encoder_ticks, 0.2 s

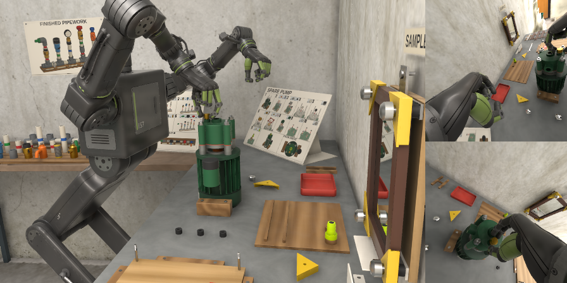R joints 137 16 -93 129 99 -85 115, 300 2 284, -1 0 -100, 100 -6 -1, 23, tips 15 28 124, 24 66 125, 6 66 125, -10 39 64, -22 39 57. L joints 117 86 -82 115 119 -75 4, 370 296 338, 0 -26 -97, -82 55 -15, 8, tips 18 -30 106, 18 -64 108, 6 -44 74, -10 -40 66, -22 -39 60. Torso joints 325. Base. Camera 723 -1034 487, -36 90 -25, 93 36 -5
3610,2226,988,3513,3171,1078,3361,23,15,28,124,24,66,125,6,66,125,-10,39,64,-22,39,57,3383,3029,1114,3351,3396,1195,2094,8,18,-30,106,18,-64,108,6,-44,74,-10,-40,66,-22,-39,60,325,0,0,2048

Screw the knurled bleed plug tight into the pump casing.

3527,2351,1027,3567,3090,1206,3032,23,15,28,124,24,66,125,6,66,125,-10,40,65,-22,40,58,3382,3030,1114,3350,3397,1195,2093,9,18,-30,107,18,-64,108,6,-44,74,-10,-40,66,-21,-39,60,325,0,0,2048
